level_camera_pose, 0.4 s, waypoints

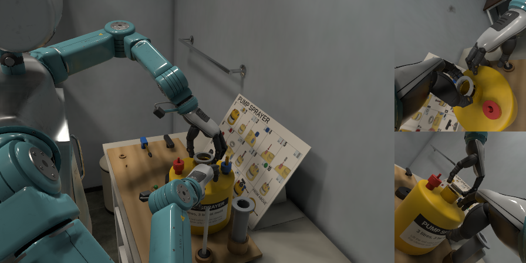R 46 529 670, 26 85 46, 41 -52 75, 70, tips 15 4 124, 23 89 126, 7 89 125. L 41 476 758, 0 100 0, -95 0 30, 51, tips 15 -12 124, 24 -78 125, 7 -78 125. Base. Camera 696, 2 47 88, 100 -5 0
R512632417526585546541448575070t500500500i500500500m500500500 L510619439500600500405500530051t500500500i500500500m500500500 B500500500

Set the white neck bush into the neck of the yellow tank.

L510621439500600506405498530037t500487499i500506500m500506499
